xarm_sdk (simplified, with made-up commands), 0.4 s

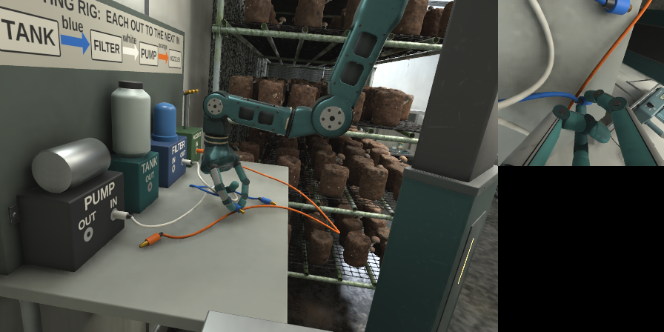R 259 213 33, -62 3 -78, -78 4 62, 22, tips 0 30 106, 13 7 154, -12 7 154. Base. Camera -246 669 333, 69 -67 -28, -68 -73 9
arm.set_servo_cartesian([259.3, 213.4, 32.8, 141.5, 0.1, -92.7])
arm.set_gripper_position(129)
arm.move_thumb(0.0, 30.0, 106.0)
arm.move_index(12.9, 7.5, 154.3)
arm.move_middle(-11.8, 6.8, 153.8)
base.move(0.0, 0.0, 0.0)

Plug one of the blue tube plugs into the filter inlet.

arm.set_servo_cartesian([262.8, 216.0, 41.7, 141.5, 0.1, -96.2])
arm.set_gripper_position(42)
arm.move_thumb(0.0, 29.3, 105.8)
arm.move_index(-7.6, -4.5, 142.5)
arm.move_middle(10.2, -6.6, 139.4)
